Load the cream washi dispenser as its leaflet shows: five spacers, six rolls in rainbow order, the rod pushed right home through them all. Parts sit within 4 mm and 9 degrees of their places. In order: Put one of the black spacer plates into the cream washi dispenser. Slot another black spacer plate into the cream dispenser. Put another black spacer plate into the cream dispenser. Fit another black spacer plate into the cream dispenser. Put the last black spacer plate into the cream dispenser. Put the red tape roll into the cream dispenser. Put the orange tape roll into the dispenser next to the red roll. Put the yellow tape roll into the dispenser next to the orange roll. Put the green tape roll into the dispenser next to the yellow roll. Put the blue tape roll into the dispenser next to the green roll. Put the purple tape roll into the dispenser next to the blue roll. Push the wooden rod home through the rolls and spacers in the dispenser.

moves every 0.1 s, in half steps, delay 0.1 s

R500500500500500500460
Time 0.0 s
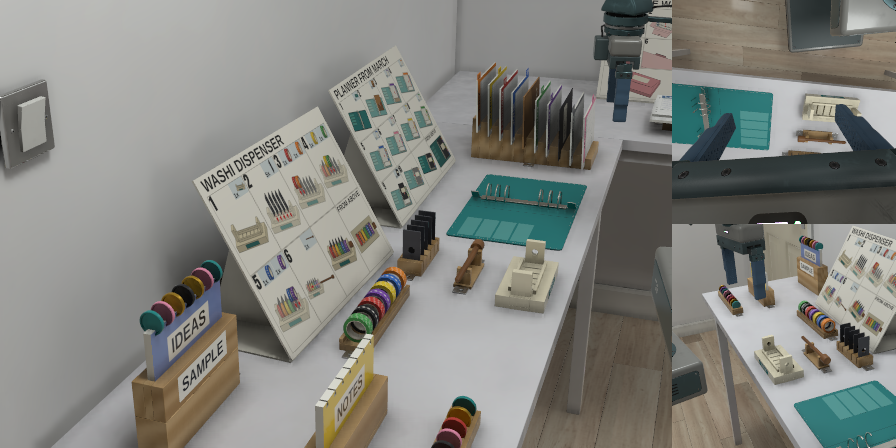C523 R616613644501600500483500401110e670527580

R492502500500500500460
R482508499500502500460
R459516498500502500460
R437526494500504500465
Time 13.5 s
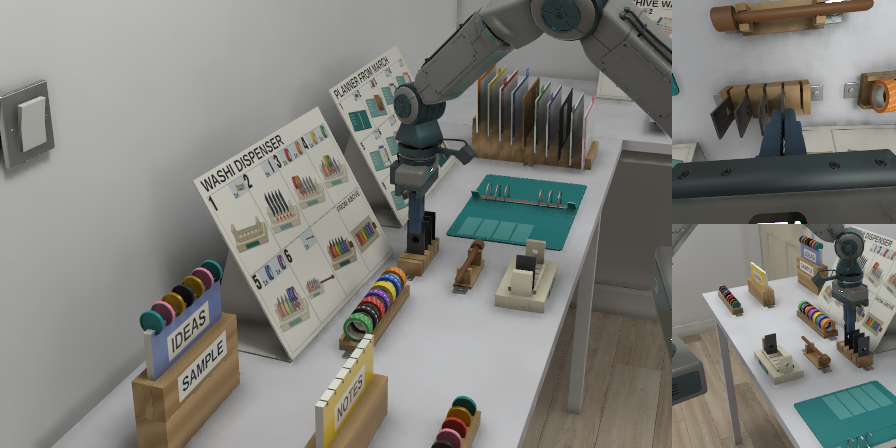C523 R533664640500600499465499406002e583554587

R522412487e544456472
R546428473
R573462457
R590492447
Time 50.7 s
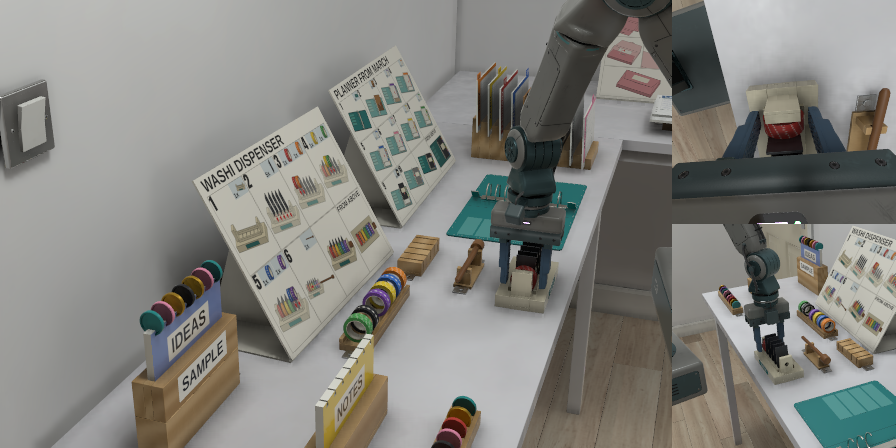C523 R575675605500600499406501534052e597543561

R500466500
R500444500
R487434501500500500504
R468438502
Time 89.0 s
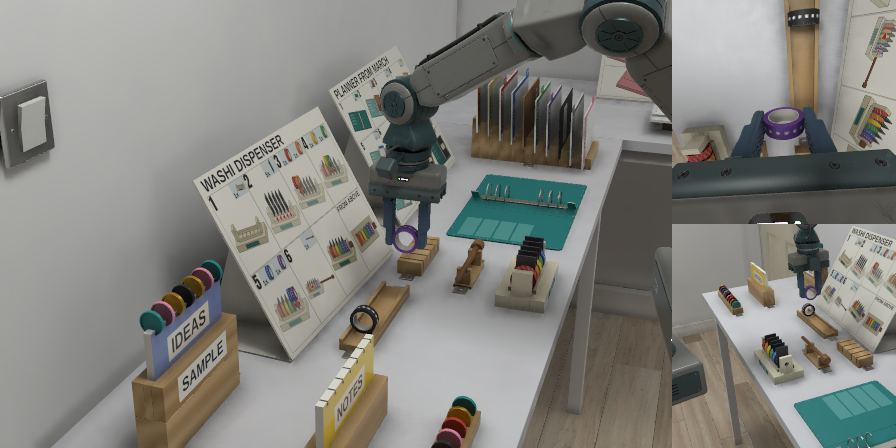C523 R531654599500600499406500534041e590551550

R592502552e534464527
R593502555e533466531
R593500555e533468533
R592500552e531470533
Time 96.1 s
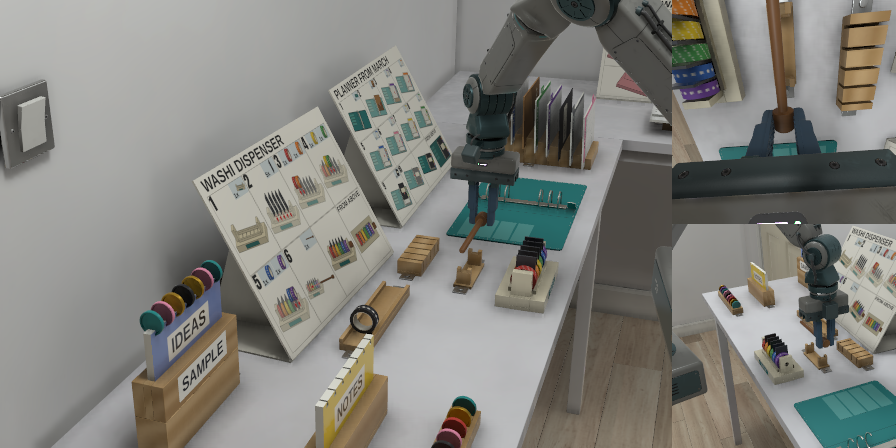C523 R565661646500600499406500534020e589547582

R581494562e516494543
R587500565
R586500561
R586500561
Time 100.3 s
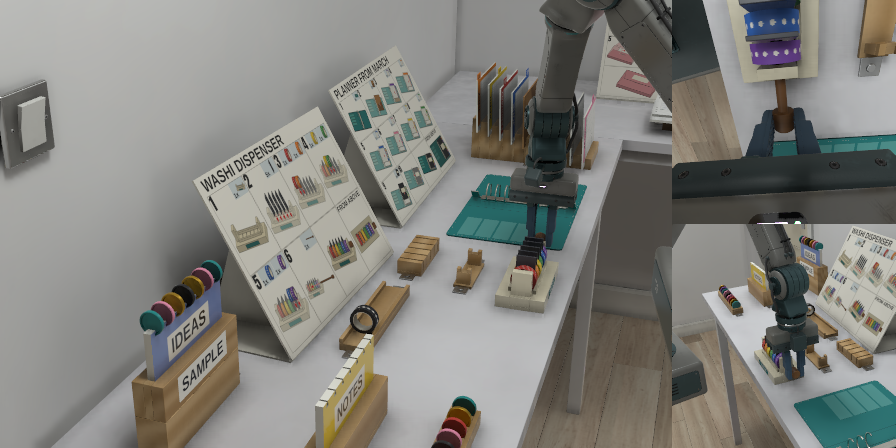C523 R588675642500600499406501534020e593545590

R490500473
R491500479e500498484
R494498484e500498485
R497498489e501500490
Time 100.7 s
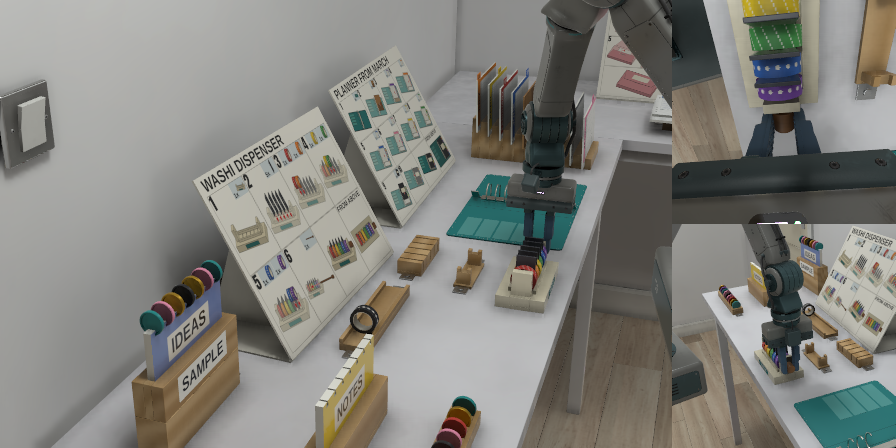C523 R586675637500600499406501534020e593545586

R498500493500500502516e499500496
Re500500498
hold
hold
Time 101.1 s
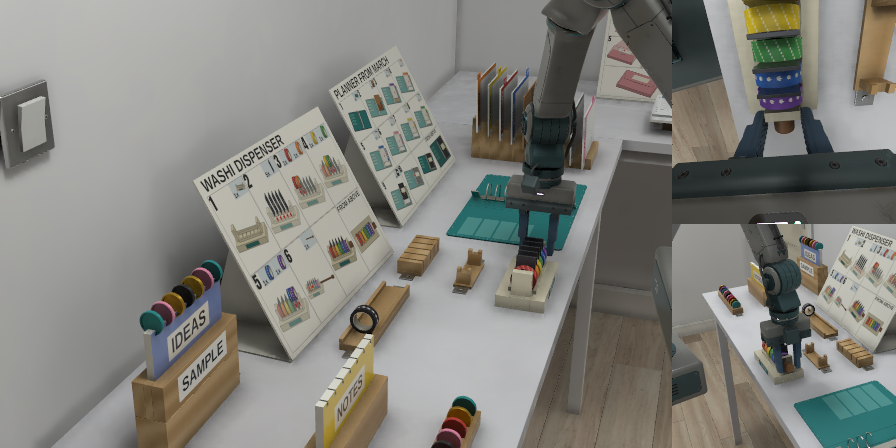C523 R586675635500600499406500534036e593545585

hold
hold
R500490500
R500476500
R500456498
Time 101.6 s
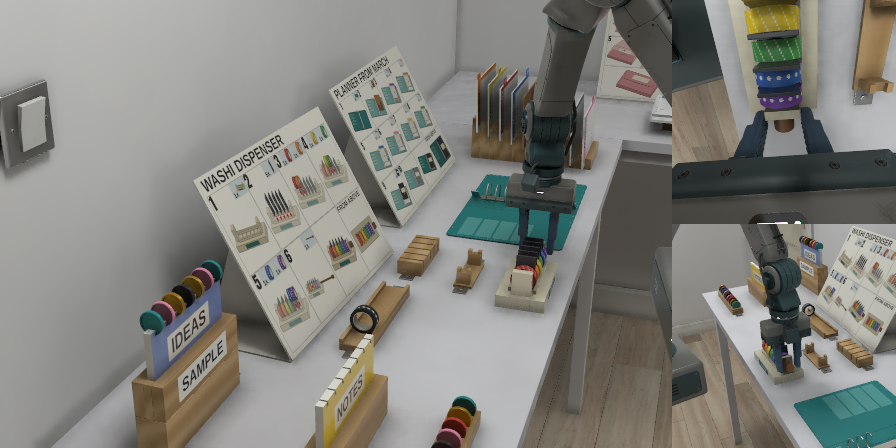C523 R586673636499600499406500534036e595543584

R500436500
R500418500
R500408500
R500412500
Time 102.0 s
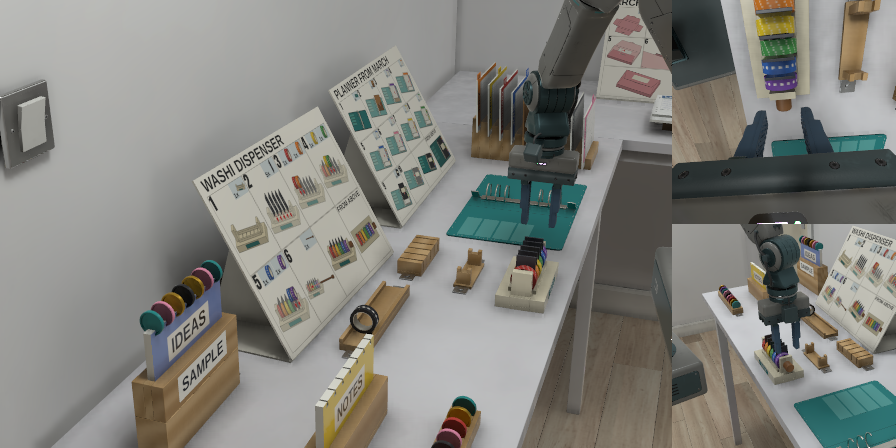C523 R586656635499600499406500534036e606536576

R500424500
R500448500
R500468500
R500486500
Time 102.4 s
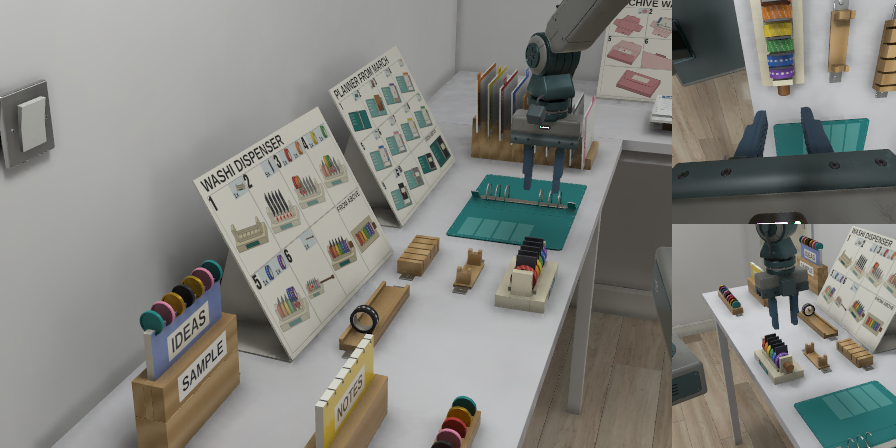C523 R586644636500600499406500534036e615532573

hold
hold
hold
hold
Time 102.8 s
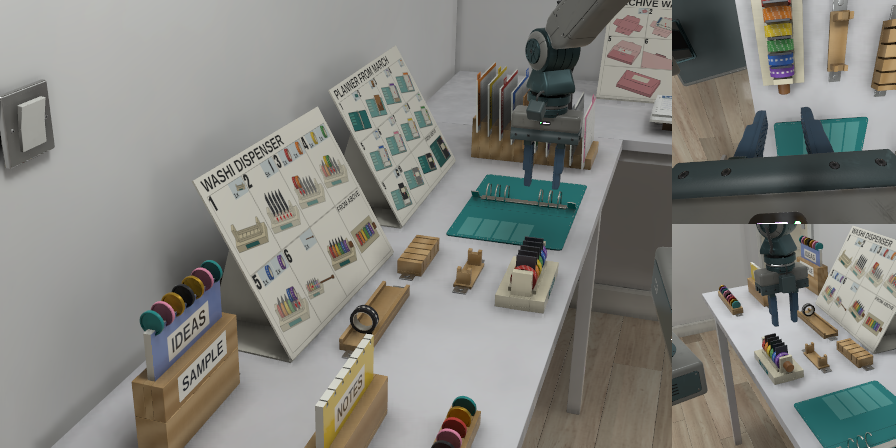C523 R586644635500600499406500534036e616531573

hold
hold
hold
hold
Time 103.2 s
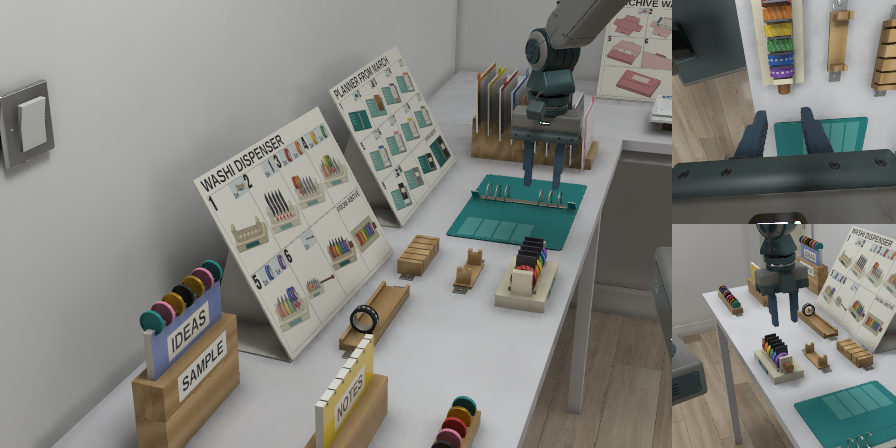C523 R586644635500600499406500534036e616531573

done
